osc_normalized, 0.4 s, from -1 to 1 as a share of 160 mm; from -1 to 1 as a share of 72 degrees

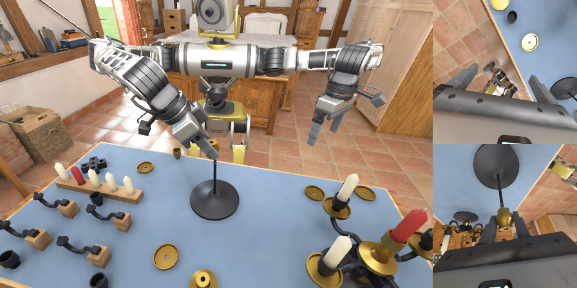R 512 22 197, -18 54 -82, -95 -31 0, 35. L 370 340 166, 0 0 -100, 66 -75 0, 110. Base. Camera 894 62 488, -81 -6 -59, -8 100 1

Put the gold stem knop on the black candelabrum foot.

[-0.003, 0.044, -0.061, 0.000, 0.000, 0.000, 0.55, 0.000, 0.000, 0.000, 0.000, 0.000, 0.000, -1.00, 0.000, 0.000, 0.000]
